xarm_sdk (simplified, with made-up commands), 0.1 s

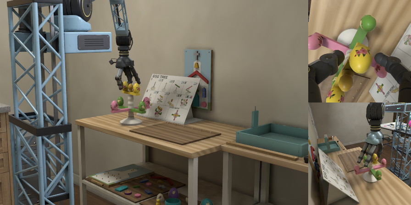R 641 539 225, 1 1 -100, 91 42 1, 55, tips 0 -40 176, 30 119 161, 0 38 178, -30 117 164. Camera -668 -1558 527, 58 80 -16, 81 -59 -1
arm.set_servo_cartesian([640.6, 538.6, 225.3, 179.3, -0.2, 115.0])
arm.set_gripper_position(305)
arm.move_thumb(0.0, -39.9, 175.6)
arm.move_index(30.3, 119.4, 161.2)
arm.move_middle(0.0, 38.1, 178.2)
arm.move_ring(-30.3, 117.1, 163.6)

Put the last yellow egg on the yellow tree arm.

arm.set_servo_cartesian([640.2, 538.2, 242.0, 179.3, -0.2, 115.0])
arm.set_gripper_position(310)
arm.move_thumb(0.0, -40.7, 175.6)
arm.move_index(30.3, 124.4, 157.2)
arm.move_middle(0.0, 38.7, 178.1)
arm.move_ring(-30.3, 124.1, 156.6)
